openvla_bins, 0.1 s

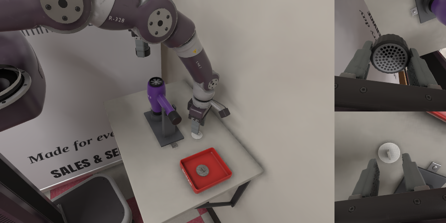R 119 57 758, 0 72 70, -53 59 -60, 40. L -98 -248 794, 0 72 70, -15 69 -71, 58. Base. Camera 631, 0 -71 -70

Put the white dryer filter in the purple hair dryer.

128 130 130 128 127 128 108 128 128 128 128 128 128 130 128 128 128
